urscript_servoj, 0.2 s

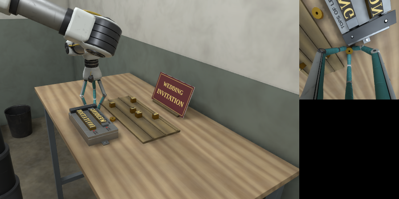R joints 66 22 -103 107 61 -77 -34, 447 23 16, 0 0 -100, -57 82 0, 22, tips 0 -17 200, 15 9 200, -15 9 200. Torso joints 534. Base. Camera 78 -1002 529, 51 76 -40, 84 -54 3
servoj([1.1485, 0.3864, -1.8013, 1.8636, 1.0629, -1.3372, -0.5969])
rq_move(223)
set_thumb([0.000, -0.017, 0.200])
set_index([0.015, 0.009, 0.200])
set_middle([-0.015, 0.009, 0.200])
set_torso([0.534])
set_base([0.000, 0.000, 0.0000])

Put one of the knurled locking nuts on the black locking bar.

servoj([1.1493, 0.3865, -1.8009, 1.8639, 1.0641, -1.3377, -0.5972])
rq_move(244)
set_thumb([0.000, -0.012, 0.198])
set_index([0.008, 0.004, 0.196])
set_middle([-0.007, 0.004, 0.196])
